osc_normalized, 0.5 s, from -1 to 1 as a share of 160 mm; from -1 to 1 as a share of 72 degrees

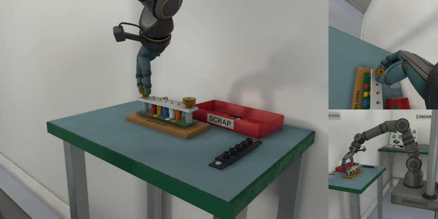R 492 146 73, -1 0 -100, 57 82 -1, 19, tips 11 23 104, 21 54 105, 6 55 105. Base. Camera 39 -319 206, 72 64 -27, 67 -74 0

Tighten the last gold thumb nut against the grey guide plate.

[-0.006, 0.001, -0.004, -0.002, 0.002, -0.568, 0.91, 0.006, -0.001, -0.002, 0.000, 0.000, 0.000, 0.000, 0.000, 0.000, 0.000, 0.000, 0.000]
